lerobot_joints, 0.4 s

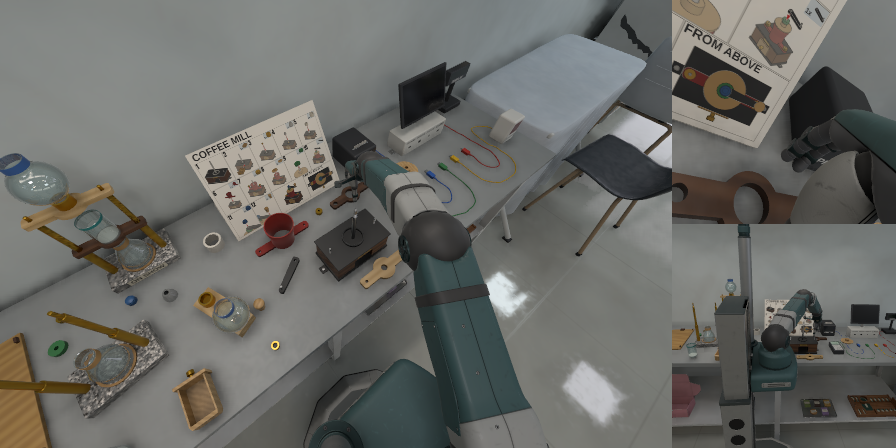R joints -60 67 55 21 0, 426 668 65, 0 0 -100, 50 87 0, 89, tips 16 -5 124, 21 99 125, 4 99 126. Torso joints 629. Base. Head 50 57. Camera -15 227 788, 35 42 -84, 77 -64 0
{"j1.pos": -60.1, "j2.pos": 67.3, "j3.pos": 54.6, "j4.pos": 21.2, "j5.pos": -0.2, "grip.pos": 93, "thumb_x.pos": 15.6, "thumb_y.pos": -4.8, "thumb_z.pos": 124.5, "index_x.pos": 20.8, "index_y.pos": 99.1, "index_z.pos": 125.5, "middle_x.pos": 4.2, "middle_y.pos": 99.1, "middle_z.pos": 125.7, "t1.pos": 629.3, "forward.pos": 0.0, "left.pos": 0.0, "turn_left.pos": 0.0, "pan.pos": 50.0, "tilt.pos": 57.1}

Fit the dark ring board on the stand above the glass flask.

{"j1.pos": -60.1, "j2.pos": 75.7, "j3.pos": 44.9, "j4.pos": 22.4, "j5.pos": -0.2, "grip.pos": 93, "thumb_x.pos": 15.5, "thumb_y.pos": -5.4, "thumb_z.pos": 124.4, "index_x.pos": 20.9, "index_y.pos": 99.2, "index_z.pos": 125.5, "middle_x.pos": 4.3, "middle_y.pos": 99.3, "middle_z.pos": 125.7, "t1.pos": 629.4, "forward.pos": 0.1, "left.pos": 0.0, "turn_left.pos": 0.0, "pan.pos": 50.0, "tilt.pos": 57.1}
